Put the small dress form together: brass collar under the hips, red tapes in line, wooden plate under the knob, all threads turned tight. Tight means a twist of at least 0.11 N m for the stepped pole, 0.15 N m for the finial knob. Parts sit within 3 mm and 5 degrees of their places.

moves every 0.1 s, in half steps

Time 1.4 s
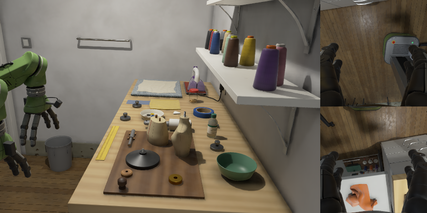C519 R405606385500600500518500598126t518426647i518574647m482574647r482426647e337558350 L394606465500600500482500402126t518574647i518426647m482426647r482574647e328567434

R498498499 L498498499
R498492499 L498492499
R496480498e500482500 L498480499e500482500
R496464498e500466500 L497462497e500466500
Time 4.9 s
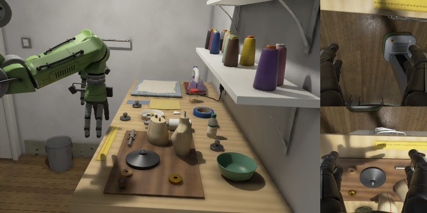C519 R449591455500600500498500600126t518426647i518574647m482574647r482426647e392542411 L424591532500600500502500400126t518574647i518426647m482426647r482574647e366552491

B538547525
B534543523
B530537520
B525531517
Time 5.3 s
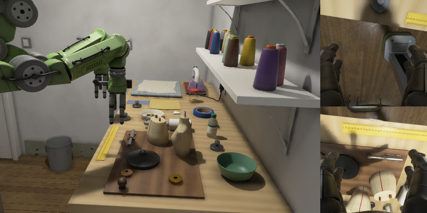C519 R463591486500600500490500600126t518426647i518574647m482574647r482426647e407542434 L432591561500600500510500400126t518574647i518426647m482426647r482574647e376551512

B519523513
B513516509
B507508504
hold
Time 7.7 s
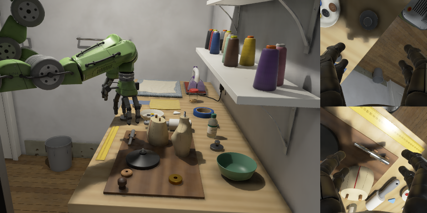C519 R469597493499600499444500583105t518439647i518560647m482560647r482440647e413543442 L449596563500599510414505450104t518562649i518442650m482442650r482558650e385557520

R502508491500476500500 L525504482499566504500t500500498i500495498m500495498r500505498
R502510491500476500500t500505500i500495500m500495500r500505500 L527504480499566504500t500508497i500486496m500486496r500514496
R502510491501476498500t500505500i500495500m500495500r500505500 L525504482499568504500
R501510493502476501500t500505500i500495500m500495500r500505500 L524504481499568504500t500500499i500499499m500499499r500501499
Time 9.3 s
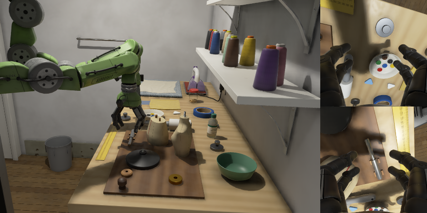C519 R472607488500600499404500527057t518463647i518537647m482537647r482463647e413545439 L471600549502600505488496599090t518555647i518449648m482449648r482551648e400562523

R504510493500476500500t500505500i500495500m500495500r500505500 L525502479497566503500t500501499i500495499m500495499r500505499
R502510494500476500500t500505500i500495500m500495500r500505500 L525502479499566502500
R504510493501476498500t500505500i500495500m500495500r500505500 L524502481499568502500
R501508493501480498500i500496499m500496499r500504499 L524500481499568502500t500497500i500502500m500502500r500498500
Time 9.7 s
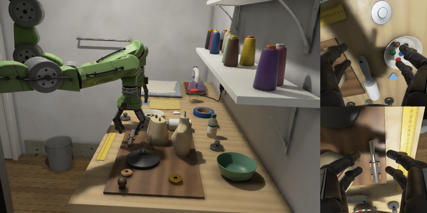C519 R473609487500600500401500511047t518469647i518532647m482532647r482468647e413545438 L476601545501600502530497595095t518556646i518444647m482444647r482555647e406562523

R501504496500488500500t500511497i500484496m500484496r500516496 L524502481499568502500t500494500i500504500m500504500r500496500
Rt500502500i500498500m500498500r500502500 L524502481499566502500t500491501i500510501m500510501r500490501
Rt500506499i500493499m500493499r500507499 L524502481499566502500t500500501i500501500m500501500r500499500
Rt500496501i500506502m500506502r500494502 L521502481500564500500t500503500
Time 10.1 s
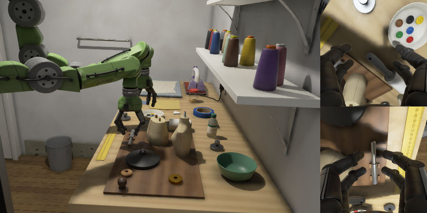C519 R474610487500600500400500504032t518476646i518524645m482524645r482476645e413545438 L483602541500600501576500565082t518549647i518451647m482451647r482549647e411562523

L517500486498552499500
Rt500496501i500505501m500505501r500495501 L512500489498536499500
L505498491500518500500
L501498496500506500500
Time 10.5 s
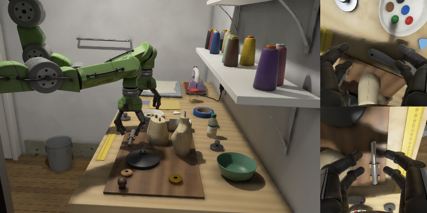C519 R474610487500600500400500504039t518472647i518528647m482528647r482472647e413545438 L486602539500600500591500541089t518553647i518447647m482447647r482552647e414563522

hold
hold
hold
hold
R497498497 L495498496
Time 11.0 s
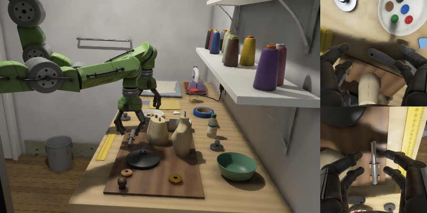C519 R474610487500600500400500504040t518472647i518528647m482528647r482472647e413545438 L486602539500600500591500540089t518553647i518447647m482447647r482553647e414563523

R495498496 L494496498
hold
hold
hold
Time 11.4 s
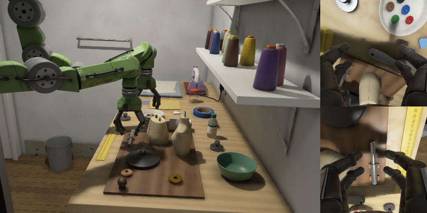C519 R473610487500600500400500504040t518472647i518528647m482528647r482472647e413545438 L485602539500600500591500540089t518553647i518447647m482447647r482553647e413563522

R500510497500498500500t500502500i500498500m500498500r500502500
R500524497t500505499i500493499m500493499r500507499
R498534499t500502500i500498500m500498500r500502500
R498536499t500504500i500496500m500496500r500504500
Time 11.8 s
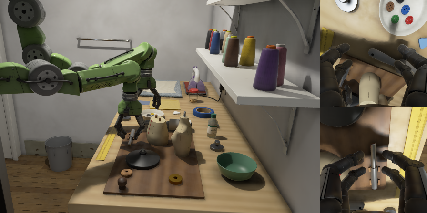C519 R473614487500600499400500503032t518476646i518524646m482524646r482476646e413547438 L485602539500600500591500540089t518553647i518447647m482447647r482553647e413563522

R497538497t500507498i500490497m500490497r500510497
R497534497t500501500i500499500m500499500r500501500
R500520497t500505499i500493498m500493498r500507498
Rt500513496i500483494m500483494r500517494
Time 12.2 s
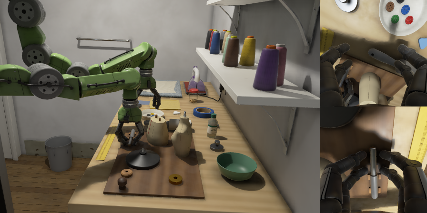C519 R473621486500600499400500503020t518481645i518517645m482517645r482483645e413549439 L485602539500600500591500540089t518553647i518447647m482447647r482553647e413563522

Rt500500501i500499500m500499500r500501500
Rt500497502i500505503m500505503r500495503
Rt500501501i500499501m500498501r500502501
Rt500517493i500477490m500477490r500523490
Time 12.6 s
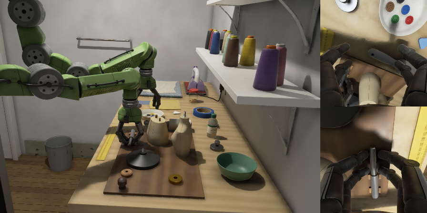C519 R474621486500600499400500503012t518485646i518514645m482514645r482486645e413550439 L485602539500600500591500540089t518553647i518447647m482447647r482553647e413563522

Rt500529484i500461475m500461475r500539475
Rt500528483i500462474m500461473r500539473
Ri500464475
Ri500464476
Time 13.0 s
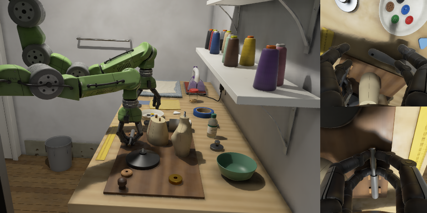C519 R473621486500600499400500503004t518489644i518509643m482510643r482489644e413550439 L485602539500600500591500540089t518553647i518447647m482447647r482553647e413563522

hold
hold
R497480497501498498500
R499464494499496494500
R500456484490486481500
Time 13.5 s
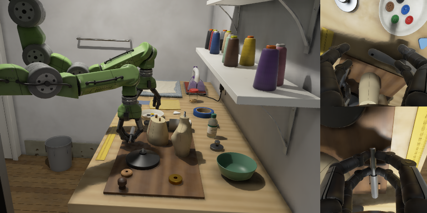C519 R474616486503600498400503501004t518489644i518509643m482510643r482489644e412549438 L485602539500600500591500540089t518553647i518447647m482447647r482553647e413563522

R499458476480474468500
R503460471473466460500e453508482
R505462468470464457500e451526478 Le503500500
R510464466469464456500
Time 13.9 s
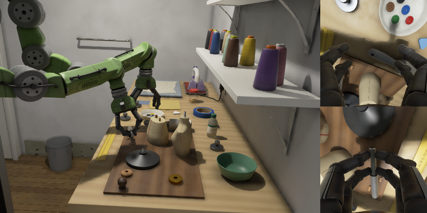C519 R475609480529595486406526478004t518489644i518509643m482510643r482489644e403550434 L485602539500600500591500540089t518553647i518447647m482447647r482553647e413563522

R512464466466464456500
R512464466466464456500 L500498497
R511466468465466458500
R510466466463466457500
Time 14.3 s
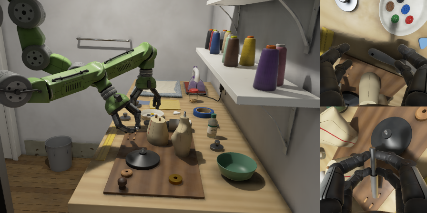C519 R480601472565572476430543443004t518489644i518509643m482510644r482489644e393553427 L485602539500600500591500540089t518553647i518447647m482447647r482553647e414563522

R511466465462466458500
R511466465461468460500
R511466465461470460500
R511466465459470459500
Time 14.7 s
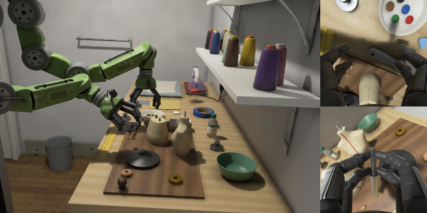C519 R483594466585547476455541420004t518489644i518509643m482510644r482489644e386555418 L485602539500600500591500540089t518553647i518447647m482447647r482553647e414563522

R511466462458470460500
R511466462456470462500
R509468461456472462500
R508470462457476464500
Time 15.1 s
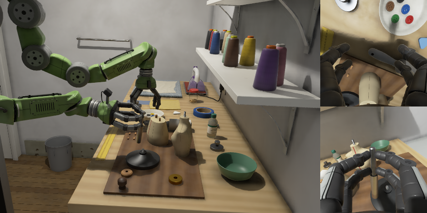C519 R486586459598515487484521404004t518489644i518509643m482510643r482489644e378557408 L485602539500600500591500540089t518553647i518447647m482447647r482553647e414563522

R507478467462482471500
R502498478474488481500
R499516489486494491500
R498514496
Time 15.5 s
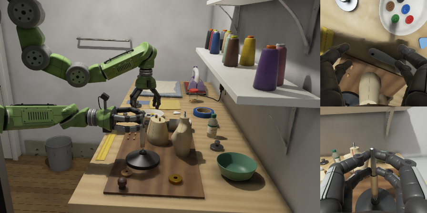C519 R487584454600499495495502400004t518489644i518509643m482510643r482489644e374559404 L485602539500600500591500540089t518553647i518447647m482447647r482553647e414563522

hold
hold
R498498499
R498500499
R500502500
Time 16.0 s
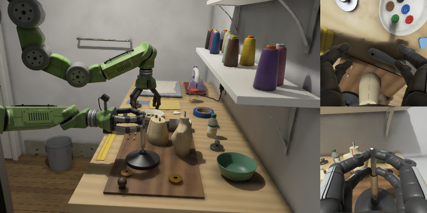C519 R487585454600499495495502400004t518489644i518509643m482510643r482489644e374560404 L485602539500600500591500540089t518553647i518447647m482447647r482553647e414563522

R501506498
R501508498e502516501 Le502498501
R498510499e502516501
R497510500e502512501
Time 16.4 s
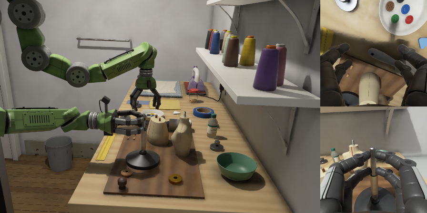C519 R488587454600499495495502400004t518489644i518509643m482510643r482489644e374562405 L485602539500600500591500540089t518553647i518447647m482447647r482553647e414562522

R497510500
hold
hold
hold
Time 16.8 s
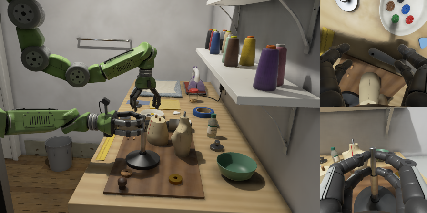C519 R487588454600499495495502400004t518489644i518509643m482510643r482489644e374563405 L485602539500600500591500540089t518553647i518447647m482447647r482553647e414563522

Rt500521489i500471483m500471483r500530482 L499496489503488500500
R498502499t500507497i500489495m500489495r500511495 L499490479506472499500t500497500i500502500m500502500r500498500e495490488
Rt500499500i500500501m500500501r500500501e502498501 L501484464508456496500t500495500i500505500m500505500r500496500e492482481
R496502499t500499500i500501500m500501500r500499500 L501482454509444495500t500489500i500514500m500514500r500486500
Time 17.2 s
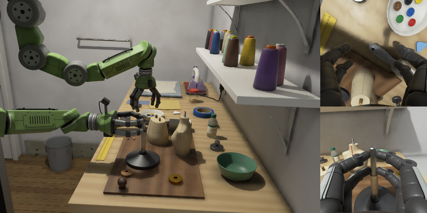C519 R487588454600499495495502400008t518487645i518511645m482512645r482488645e375562405 L486600534501600504579496561082t518549647i518451647m482451647r482550647e413561520

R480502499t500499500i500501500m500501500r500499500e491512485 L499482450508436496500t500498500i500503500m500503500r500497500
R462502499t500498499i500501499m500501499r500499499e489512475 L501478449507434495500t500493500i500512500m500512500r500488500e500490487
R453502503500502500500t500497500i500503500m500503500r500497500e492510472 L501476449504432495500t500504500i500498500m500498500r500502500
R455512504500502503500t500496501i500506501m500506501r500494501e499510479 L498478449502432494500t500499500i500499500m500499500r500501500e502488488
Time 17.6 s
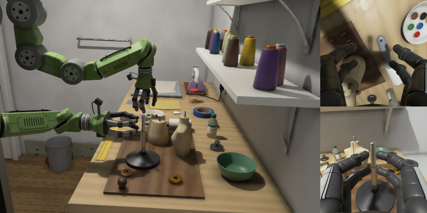C519 R480589454600500495495502400013t518484644i518513644m482514644r482486644e373564401 L486595523501600509541491591071t518545647i518458647m482458647r482542647e412558515

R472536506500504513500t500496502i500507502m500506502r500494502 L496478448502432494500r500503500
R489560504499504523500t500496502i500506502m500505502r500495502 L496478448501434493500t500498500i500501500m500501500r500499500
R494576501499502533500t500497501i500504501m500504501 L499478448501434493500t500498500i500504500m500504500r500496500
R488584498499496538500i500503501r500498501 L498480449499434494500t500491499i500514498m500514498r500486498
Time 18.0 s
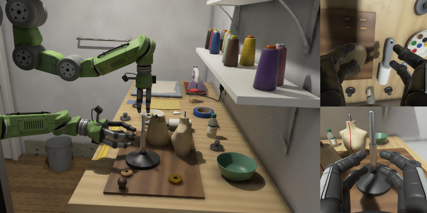C519 R477604455598518493493500400024t518480646i518520646m482520646r482480646e374565400 L486591512501599512494488599068t518543647i518459647m482459647r482541647e412553511

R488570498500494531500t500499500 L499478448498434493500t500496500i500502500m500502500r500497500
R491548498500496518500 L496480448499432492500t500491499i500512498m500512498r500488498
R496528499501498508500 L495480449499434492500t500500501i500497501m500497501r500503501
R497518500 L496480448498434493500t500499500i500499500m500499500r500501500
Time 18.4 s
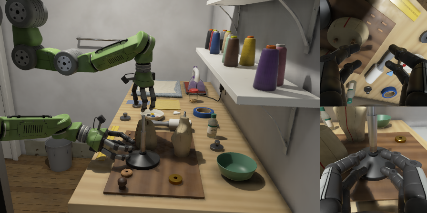C519 R476613455596529496495500400025t518479646i518521647m482521646r482480647e374565401 L485587501501599512448491585054t518536647i518466646m482466646r482534646e411546507

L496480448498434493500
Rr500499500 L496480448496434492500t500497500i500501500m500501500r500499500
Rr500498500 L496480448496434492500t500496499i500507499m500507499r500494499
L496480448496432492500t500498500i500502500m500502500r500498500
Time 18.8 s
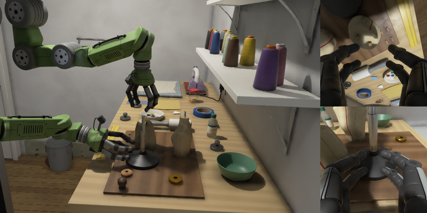C519 R476614455596529496495500400025t518479646i518521647m482521646r482480646e374565401 L485583490501599511414496550050t518534646i518468646m482468646r482533646e412539503

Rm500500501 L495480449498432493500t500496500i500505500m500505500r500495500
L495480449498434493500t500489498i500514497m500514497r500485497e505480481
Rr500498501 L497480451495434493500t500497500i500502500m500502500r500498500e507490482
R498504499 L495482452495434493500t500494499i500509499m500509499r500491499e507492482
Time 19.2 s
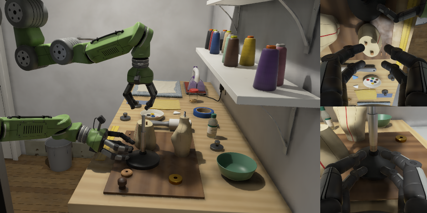C519 R476614455596529496496500400025t518479646i518521647m482521647r482479647e374565401 L484579479501600509400501503036t518527645i518475645m482475645r482525645e413535499

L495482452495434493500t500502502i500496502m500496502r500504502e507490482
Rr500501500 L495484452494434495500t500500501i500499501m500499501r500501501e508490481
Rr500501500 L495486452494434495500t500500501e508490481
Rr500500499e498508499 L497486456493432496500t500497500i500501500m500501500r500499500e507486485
